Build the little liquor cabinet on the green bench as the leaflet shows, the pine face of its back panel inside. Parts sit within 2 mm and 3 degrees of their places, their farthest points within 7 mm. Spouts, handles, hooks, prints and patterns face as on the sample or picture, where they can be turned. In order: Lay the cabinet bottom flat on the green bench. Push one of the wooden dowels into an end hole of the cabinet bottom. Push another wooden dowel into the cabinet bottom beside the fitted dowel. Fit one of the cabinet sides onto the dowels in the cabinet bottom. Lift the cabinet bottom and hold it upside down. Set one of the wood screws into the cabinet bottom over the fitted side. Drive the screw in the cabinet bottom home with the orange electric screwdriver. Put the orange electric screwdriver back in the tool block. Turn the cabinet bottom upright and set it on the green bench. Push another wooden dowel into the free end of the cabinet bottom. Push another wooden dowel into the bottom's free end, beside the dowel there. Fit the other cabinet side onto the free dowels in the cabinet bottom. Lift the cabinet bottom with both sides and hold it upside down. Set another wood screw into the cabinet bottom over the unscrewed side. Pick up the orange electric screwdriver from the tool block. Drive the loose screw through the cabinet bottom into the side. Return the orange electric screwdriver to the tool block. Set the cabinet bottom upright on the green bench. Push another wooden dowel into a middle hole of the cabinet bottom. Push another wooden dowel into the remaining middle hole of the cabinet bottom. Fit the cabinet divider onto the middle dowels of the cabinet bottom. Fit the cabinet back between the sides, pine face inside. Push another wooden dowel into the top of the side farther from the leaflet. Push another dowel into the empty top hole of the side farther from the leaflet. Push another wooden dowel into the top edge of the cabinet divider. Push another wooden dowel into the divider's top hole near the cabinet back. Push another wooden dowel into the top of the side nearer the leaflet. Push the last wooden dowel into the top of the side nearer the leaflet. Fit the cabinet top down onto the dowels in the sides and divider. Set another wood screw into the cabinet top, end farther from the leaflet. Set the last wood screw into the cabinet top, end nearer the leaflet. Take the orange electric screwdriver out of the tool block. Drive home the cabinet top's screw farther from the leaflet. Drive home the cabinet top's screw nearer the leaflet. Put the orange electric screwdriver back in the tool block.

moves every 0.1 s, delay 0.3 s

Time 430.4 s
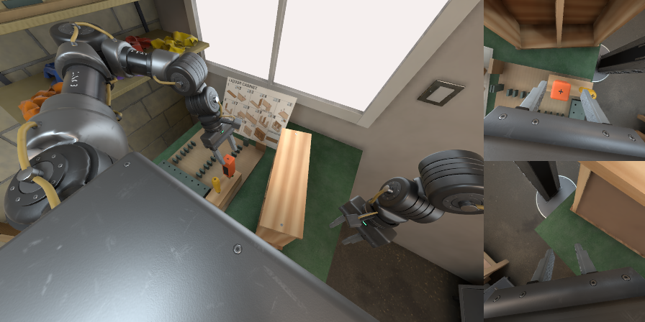C556 R572633274478597488453500588040e636548251 L487624339528594481445500416066e409544358 E534555

hold
hold
hold
hold
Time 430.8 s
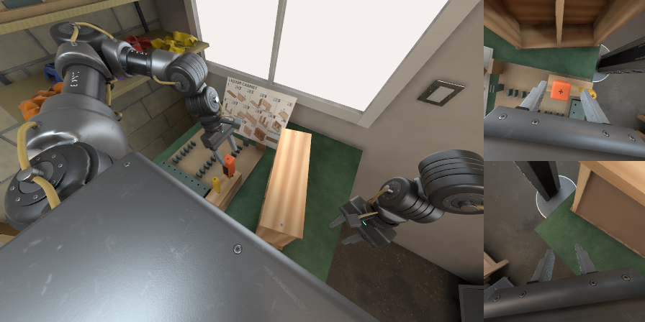C556 R572633274478597488453500588040e636548251 L487624339528594481445500416066e408544358 E534555

done
